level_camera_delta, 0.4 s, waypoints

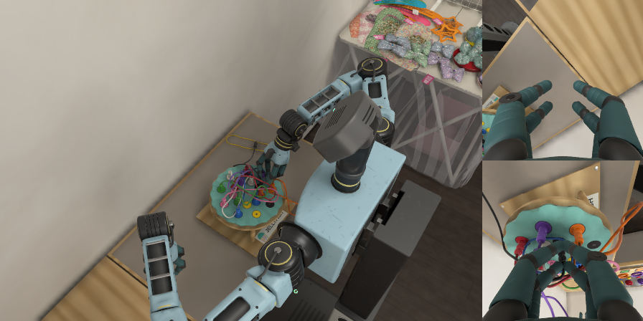R 88 1191 859, -35 90 -25, 59 0 -81, 0, tips 19 -4 131, 19 5 133, -19 9 133, -19 -7 132. L -200 1130 508, 0 100 0, -98 0 -19, 30, tips 18 23 131, 19 -23 131, -19 -23 131, -19 23 131. Base. Camera 1360, 0 79 61, 100 0 0

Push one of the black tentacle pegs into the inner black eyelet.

R488498492500500500501t500523487i500465475m500465476r500534476 L500500500t500500500i500500500m500500500r500500500 B500500500
